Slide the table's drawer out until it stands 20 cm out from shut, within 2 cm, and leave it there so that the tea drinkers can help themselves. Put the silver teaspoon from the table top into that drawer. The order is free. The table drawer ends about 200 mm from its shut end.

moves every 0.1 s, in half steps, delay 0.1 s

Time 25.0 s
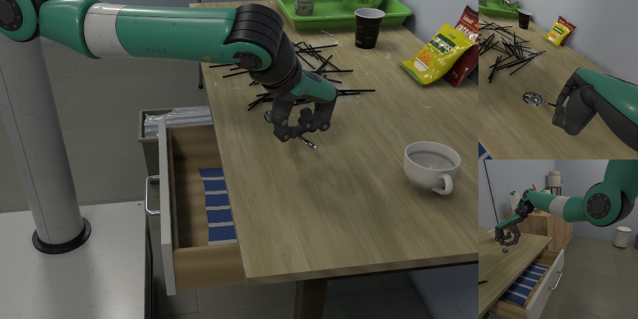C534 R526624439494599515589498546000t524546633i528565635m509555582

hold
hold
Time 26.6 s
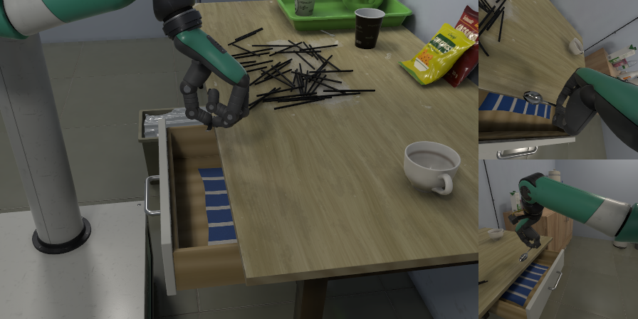C534 R485618435481595474595512473000t524546633i528565635m509554584

R432522496467536486500
R452528497469534482500
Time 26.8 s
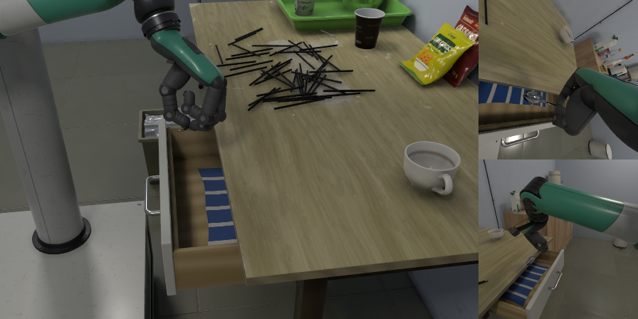C534 R475619434481592466591503458000t524546633i528565635m509554584

R470530498473532480500
R486526499479526483500
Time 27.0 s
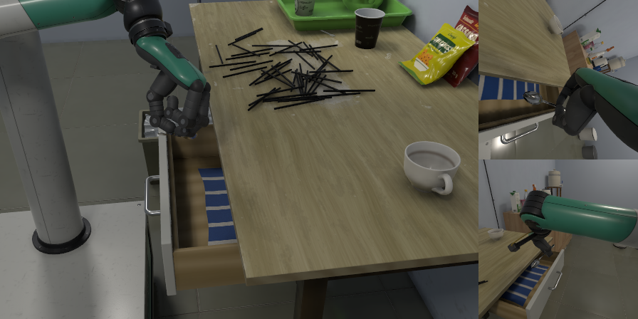C534 R470621433483589458584491446000t524546633i528565635m509554584

R498522502483520485500
R502516502487516489500
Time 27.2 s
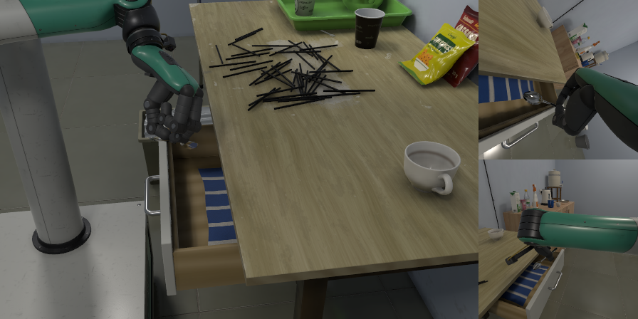C534 R468624433485586452577480439000t524545633i528565635m509554584

R504510500492510494500
R502506500496506498500
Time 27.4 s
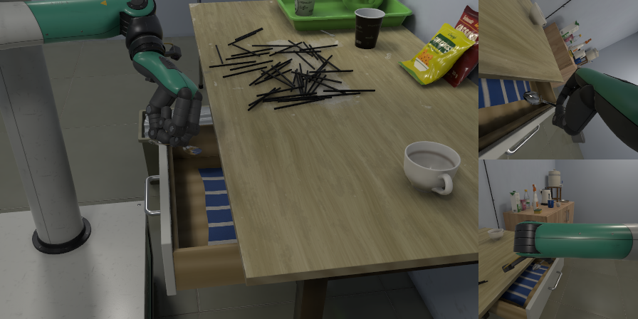C534 R468626433486584448572473436000t524545633i528565635m509554584

hold
Rm500501499
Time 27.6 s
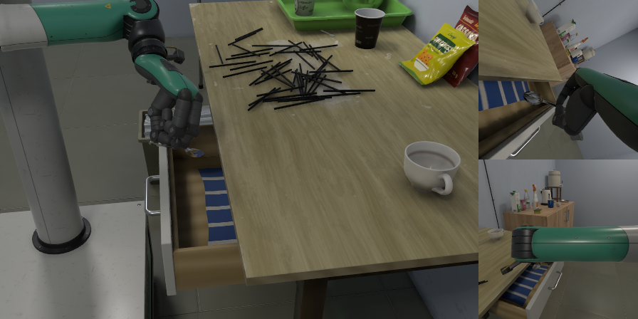C534 R469627433485584447570471434000t524545633i528565635m509554584

Rt500502499i500499500
R502502500
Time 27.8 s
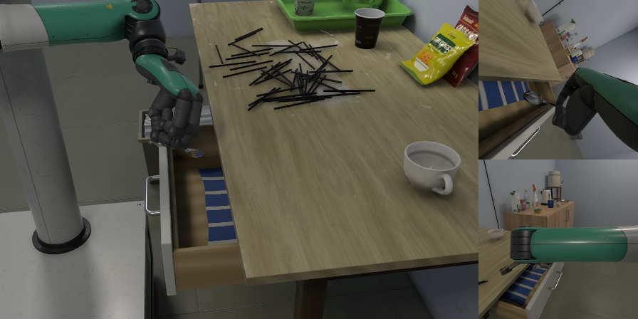C534 R469627433485583447570471434000t524545633i528565635m509554584

R506514502498500498500
R512526503496500496500
